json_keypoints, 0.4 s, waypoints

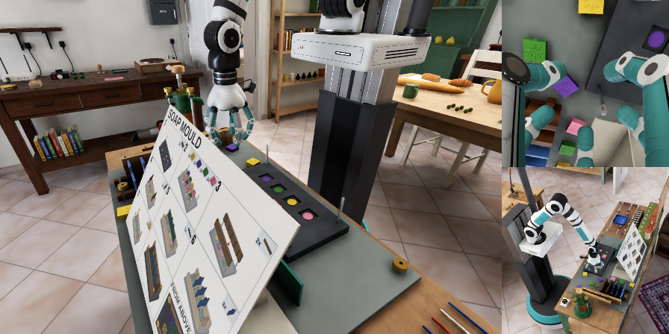R 502 71 142, -1 1 -100, 60 80 0, 66, tips 0 -41 147, 39 -13 147, 24 33 147, -24 33 147, -39 -13 146. Base. Camera 782 674 441, -43 -74 -52, -86 50 0
{"arm": {"points": [503.8, 70.0, 262.0, 476.4, 36.9, 142.0, 528.1, 105.4, 142.0], "thumb": [0.0, -40.7, 146.7], "index": [38.5, -12.5, 146.7], "middle": [24.3, 33.4, 146.8], "ring": [-23.8, 33.0, 146.8], "little": [-38.8, -12.5, 146.5]}, "base": [0.0, 0.0, 0.000]}

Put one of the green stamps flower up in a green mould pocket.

{"arm": {"points": [503.9, -7.7, 208.6, 478.1, -41.7, 88.5, 530.5, 26.4, 88.7], "index": [38.6, -12.6, 146.6], "middle": [24.4, 33.4, 146.7], "ring": [-23.7, 33.1, 146.8], "little": [-38.6, -12.4, 146.4]}, "base": [0.2, -0.1, 0.000]}
